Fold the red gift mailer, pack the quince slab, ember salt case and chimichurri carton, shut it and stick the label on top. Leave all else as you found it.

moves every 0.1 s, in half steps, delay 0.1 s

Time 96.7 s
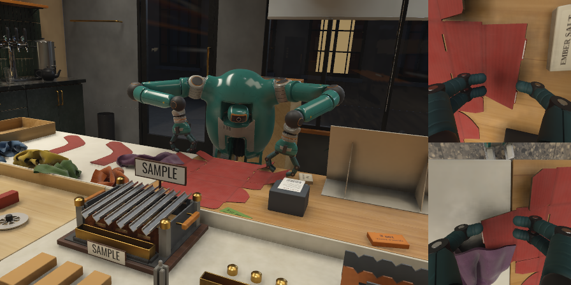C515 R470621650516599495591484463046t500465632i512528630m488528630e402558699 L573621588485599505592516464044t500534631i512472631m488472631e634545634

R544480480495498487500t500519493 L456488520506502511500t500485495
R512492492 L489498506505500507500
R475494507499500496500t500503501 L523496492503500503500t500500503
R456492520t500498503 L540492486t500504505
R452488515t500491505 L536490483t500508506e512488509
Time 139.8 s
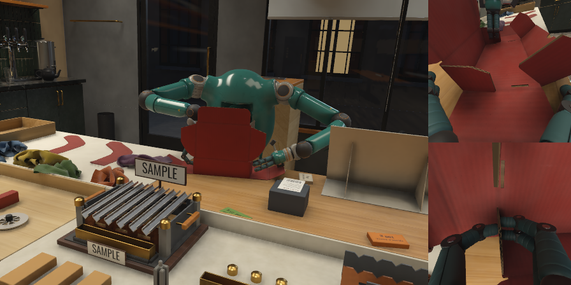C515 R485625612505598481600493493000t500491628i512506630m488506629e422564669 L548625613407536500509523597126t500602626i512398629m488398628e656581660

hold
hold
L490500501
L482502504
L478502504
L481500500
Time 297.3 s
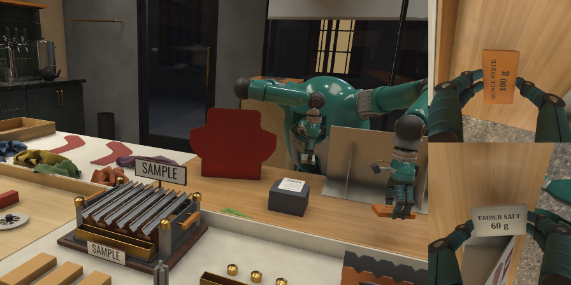C515 R603604592500600500523500597085t500449646i512551647m488551647e534540620 L633604475500600500509500600051t500534645i512466647m488466646e679526531

L455452535480540490500
L444440541476548487500
L448442539476548485500
L447444537476548487500
L448444539476548487500
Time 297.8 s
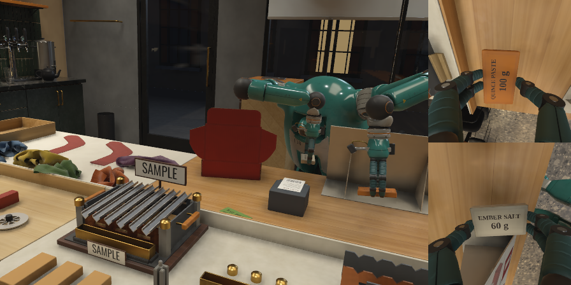C515 R603604592500600500523500597085t500449646i512551647m488551647e534540620 L621591484506598480546515588051t500534645i512466647m488466646e680519534

R500500500 L448444539476548487500
L450444539478548486500
L450446539478548486500
L450446539476548487500
L450446539476548487500
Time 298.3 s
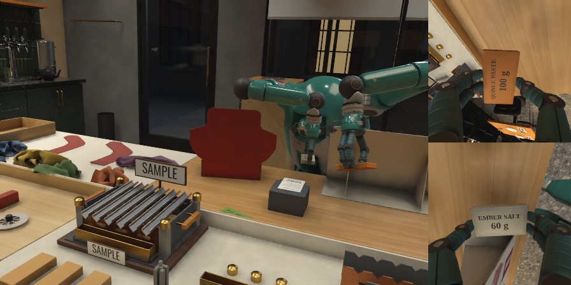C515 R603604592500600500523500597085t500449646i512551647m488551647e534540620 L607576494503590456581523554051t500534645i512466647m488466646e678512537

L450446539476548487500
L452446538476546487500
L452444538477546489500
L451446536476548487500
L451446536476548487500
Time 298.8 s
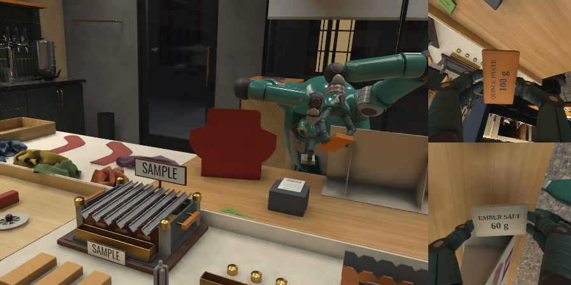C515 R603604592500600500523500597085t500449646i512551647m488551647e534540620 L594561503490578439598519508051t500534645i512466647m488466646e674507539

L451446536476548487500e491494503
L453446536477548489500e493504498
L453448536476548487500
L456448532479544488500
L471466521487528494500
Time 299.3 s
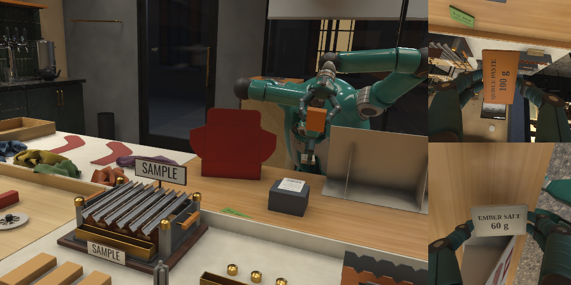C515 R603604592500600500523500597085t500449646i512551647m488551647e534540620 L580546513469566432592503461051t500534645i512466647m488466646e672504540

hold
L500500500
hold
hold
B500499501
B499496503
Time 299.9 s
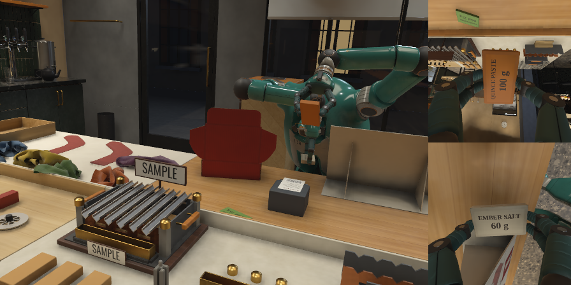C515 R603604592500600500523500597085t500449646i512551647m488551647e534540620 L577543515464564432589501454051t500534645i512466647m488466646e672503541

B497493505
B496491506
B496488508
B495486510
B494483512
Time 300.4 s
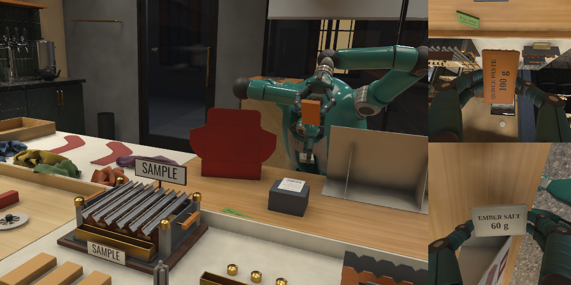C515 R603604596500600500521500598085t500449646i512551647m488551647e533540622 L579543518466564431590501456051t500534645i512466647m488466646e672503545

B493481514
B493479515
B492476517
B491474518
B490472520
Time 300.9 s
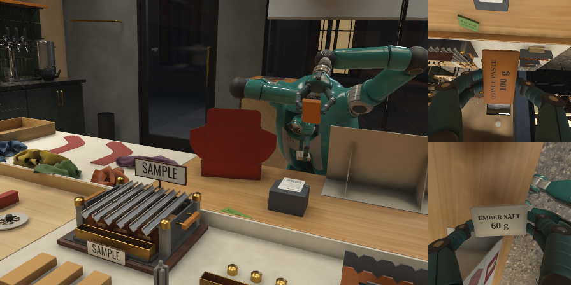C515 R601604604500600500516500599085t500449646i512551647m488551647e529540626 L581544525470564430592501461051t500534645i512466647m488466646e673503557

B490471521
B489469522
L500500500499500498500 B489467523
B488465525
B488464526
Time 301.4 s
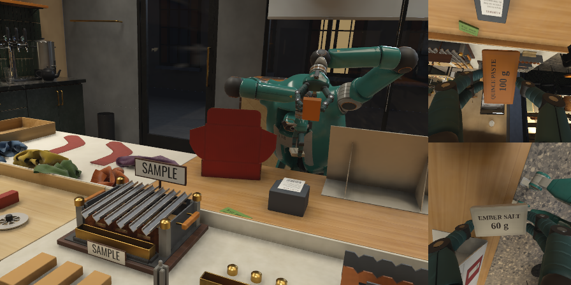C515 R597604617500600500507500600085t500449646i512551647m488551647e524540633 L584543537476564427595500469051t500534645i512466647m488466646e673503576

B488463526
B487462527
B487461528
B487460528
B487460528
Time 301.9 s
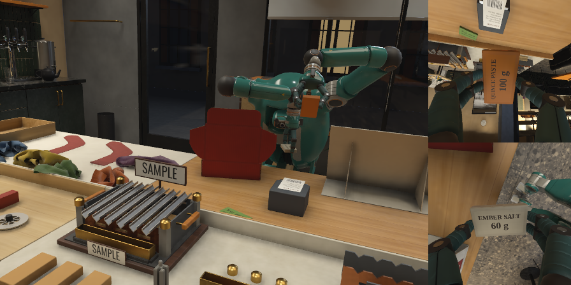C515 R591604632500600500497500600085t500449646i512551647m488551647e517540640 L586543551484564425598500479051t500534645i512466647m488466646e670503599

B486460528
B486460528
B486460529
B487460529
B487460528
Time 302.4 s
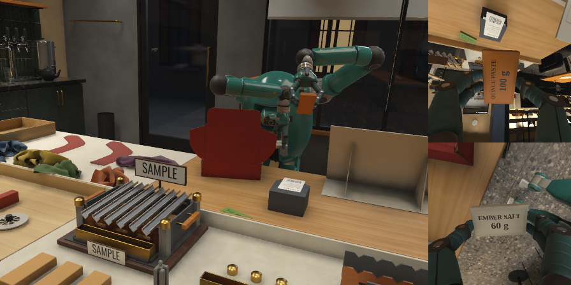C515 R582604648500600500486500599085t500449646i512551647m488551647e508540647 L586543567492564424599500490051t500534645i512466647m488466646e665503623

B487461527
B487462527
B488463526
B488464526
L499500498 B488465525
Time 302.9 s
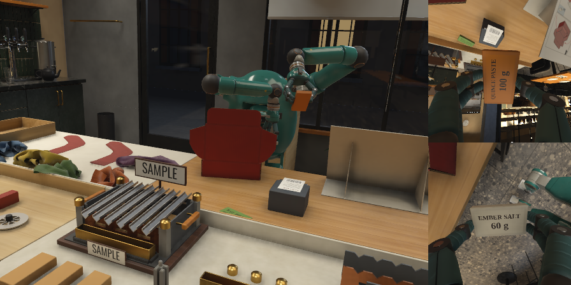C515 R573604661500600500476500597085t500449646i512551647m488551647e499540653 L585543581500564423600500500051t500534645i512466647m488466646e658503645

B488467524
B489469522
B490470521
B491472520
B491474518
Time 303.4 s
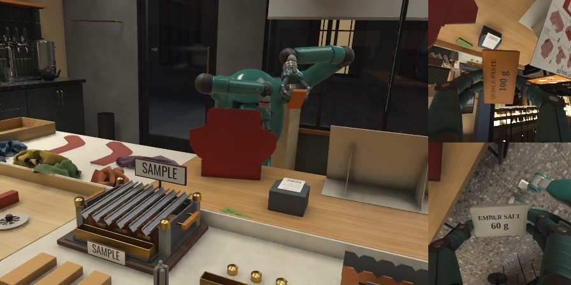C515 R564604672500600500468500595085t500449646i512551647m488551647e491540658 L583543593507564424600500508051t500534645i512466647m488466646e650503664

B492476517
B492478515
B493481514
B494483512
B495486511
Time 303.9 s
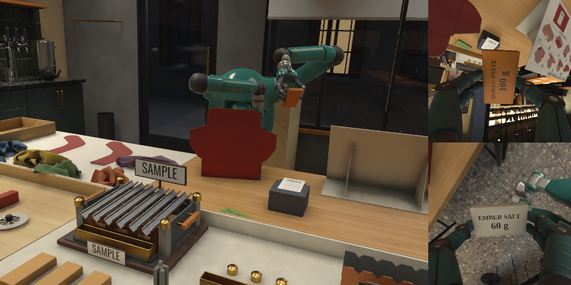C515 R557604679500600500462500593085t500449646i512551647m488551647e485540660 L581543601511564424599500514051t500534645i512466647m488466646e643503676

B496488509
B497491506
B497493504
B498496503
hold
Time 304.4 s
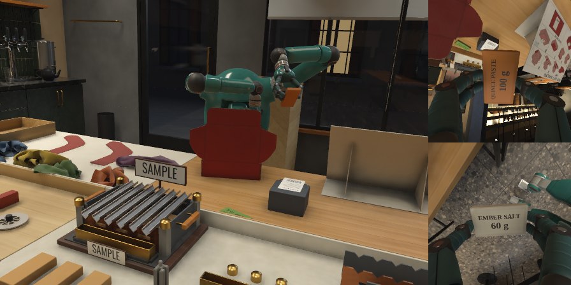C515 R554604682500600500460500592085t500449646i512551647m488551647e482540662 L580543604513564425599500517051t500534645i512466647m488466646e640503682

hold
hold
hold
hold
R466496482499524498500 L500532519509502501500
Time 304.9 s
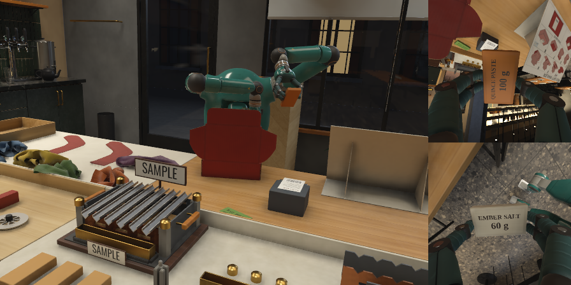C515 R554604682500600500460500592085t500449646i512551647m488551647e482540662 L580543605513564425599500517051t500534645i512466647m488466646e640503683

R434492462497548497500 L500564536520506502500
R420492454496556495500 L498576543523506500500
R422492453496556495500 L498574543523506500500
R423492455497558497500 L503576544523506500500e510514499
R423490455497558497500 L499576540523506500500e505512496
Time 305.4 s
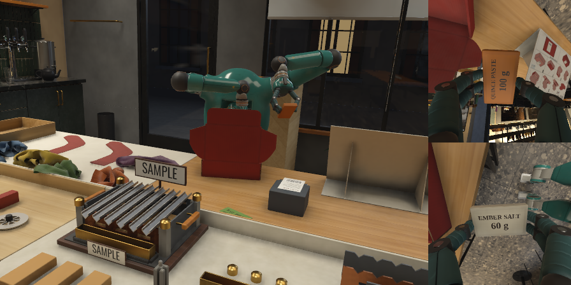C515 R537602671503600496503503600085t500449646i512551647m488551647e463539663 L580561614509577437599498512051t500534645i512466647m488466646e642507682

R423492455497556497500 L483568531524506502500e493510486
R423492455497556497500 L469562519524506502500e476508473
R423490455497556497500 L451552505523508500500
R423492455497556497500e430488537 L437546495523508500500
R422492453497556497500e435488540 L426542490524506502500
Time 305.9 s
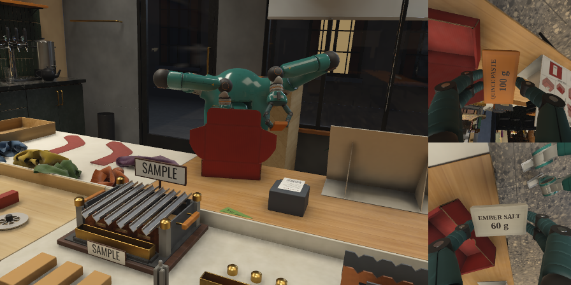C515 R516600659504600492554505584085t500449646i512551647m488551647e440538670 L572578620505589454600497505051t500534645i512466647m488466646e638510677

R422490453495556498500e442490539 L425540486523506500500
R423492455495556498500e446492540 L422538483522506501500
R423494457497558497500 L422540483522506503500
R423490455497558497500 L420538484522506503500
R423492455497556497500 L423542485523508500500
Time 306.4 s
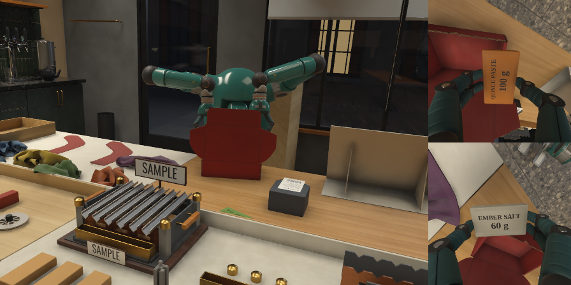C515 R494598646502599487590504544085t500449646i512551647m488551647e425535681 L551590617502597475600498499051t500534645i512466647m488466646e618513663

R424490452494556496500 L422540483522508501500
R425492454494556496500 L422540483522506501500
R425492454497556497500 L422540483522506501500
R428492457497552497500 L427538485520506502500e412550484
R455494473497532499500e489494512 L454524491513504502500e443530495
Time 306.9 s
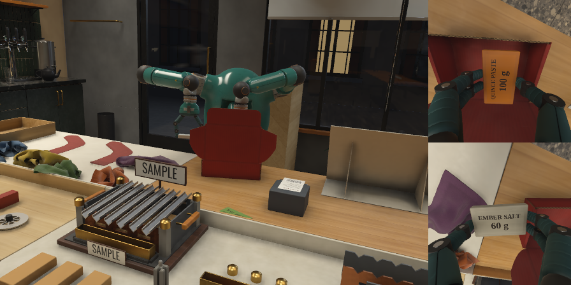C515 R474596633498599484600501492085t500449646i512551647m488551647e417535690 L529601613501600497600499492051t500534645i512466647m488466646e594527654

R485496493498512501500e498492505
Re499494503
hold
hold
hold
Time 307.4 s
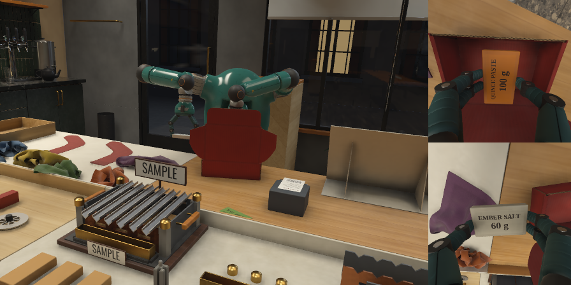C515 R470595631497598483598500482085t500449646i512551647m488551647e415535691 L526603613500600500600500491051t500534645i512466647m488466646e587531653

L499498498
L501498497
hold
hold
hold
L497542491
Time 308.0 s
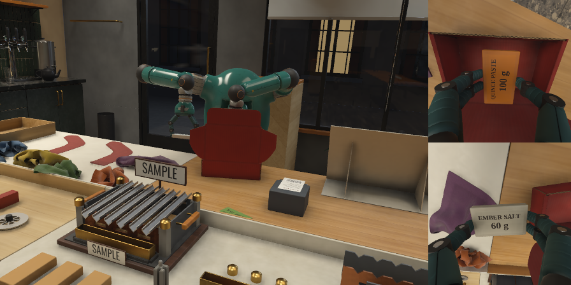C515 R470595631496598483598501482085t500449646i512551647m488551647e415534691 L526603612500600500600500491051t500534645i512466647m488466646e587531653

L494584483
L495598485
L495582487e482548498
L498560494e487530500
L500536500
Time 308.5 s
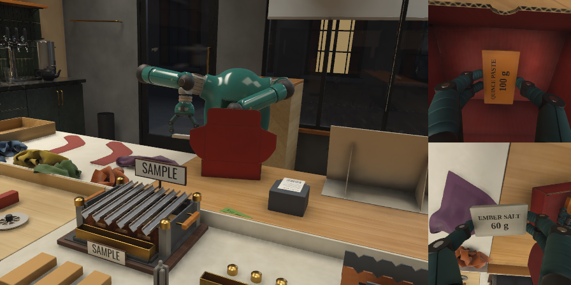C515 R470595631496598483598501482085t500449646i512551647m488551647e415534691 L525623609500600501600500491051t500534645i512466647m488466646e583543651

R500500500 L502518499t500486497m500509499
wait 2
Lt500490498i500509499m500507500
Lt500497500i500503500m500502500
Lt500501500i500499500m500499500
Lt500502500i500498500m500498500
Lt500503500i500497500m500497500
Lt500504500i500496500m500495500
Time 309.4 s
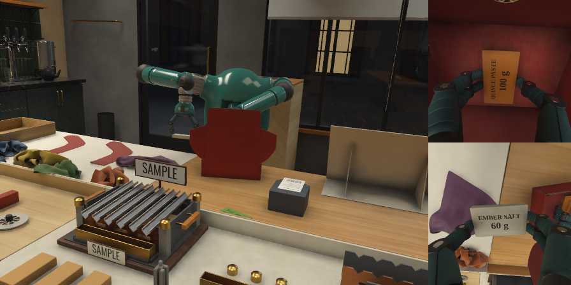C515 R470595631496598483598500482085t500449646i512551647m488551647e415535691 L525627609500600500600500491055t500536645i512465647m488465647e582545651

Lt500510500i500488500m500488500
Li500487500m500486500
Li500487499m500487499
Li500491499m500491499
hold
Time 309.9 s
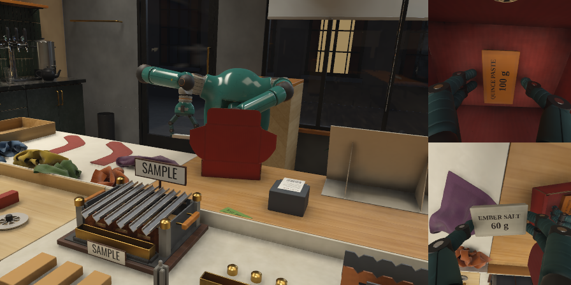C515 R470595631496598483598501482085t500449646i512551647m488551647e415535691 L525627609500600500600500491078t500546645i512451646m488451646e582545651

Li500502500m500502500
L500496500i500505500m500505500
L499470503m500506500
L500442506
L502428506
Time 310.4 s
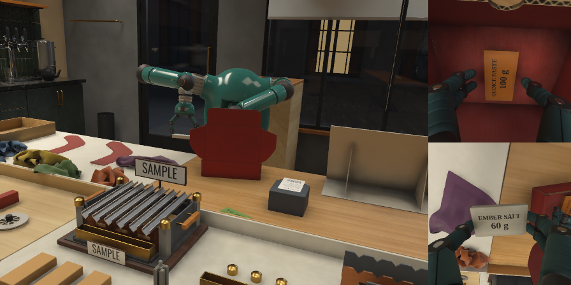C515 R470595631496598483598500482085t500449646i512551647m488551647e415535691 L524623609500600500600500491077t500547645i512453646m488453646e582544651

L502428506
L500428506e505452507
R506500498 L507432508e511454507
R536500487504498499500 L541452509e546464505
R570502476506496498500 L581474512e582470505
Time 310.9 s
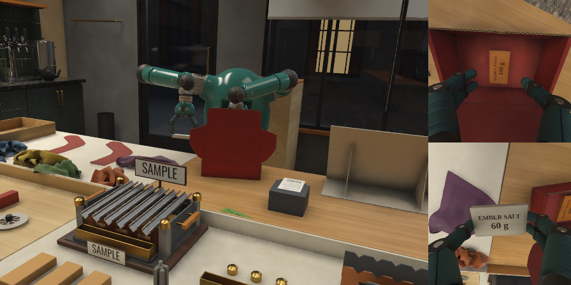C515 R471595631497599483598500483085t500449646i512551647m488551647e416535691 L526604611500600500600500491076t500547645i512453646m488454646e586532653

R586504468508496499500 L599484512
R587506470508496499500 L599488512500498500500
R585502470506496498500 L596484507500494500500
R583506471506496498500e574506451 L596486502502488499500e578484523
R583512471508496499500e580504455 L599488497502484499500e571484528
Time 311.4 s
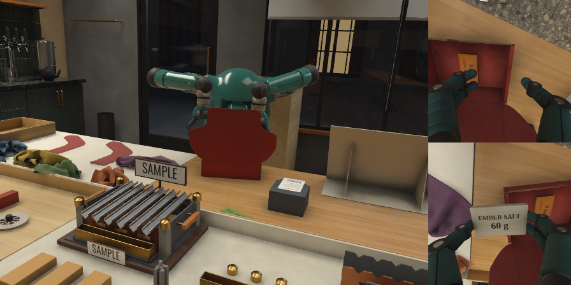C515 R494596623499599490599500487085t500449646i512551647m488551647e432537675 L552599613500600499600500494076t500547645i512453646m488454646e610526656

R582514469508496499500 L597488493500482500500
R580516470506498500500 L597488493500482500500
R581520472506496498500 L598488495502482499500
R583520471506496498500 L598486495502482499500e556492533
R577518473506496498500 L589488494500484500500
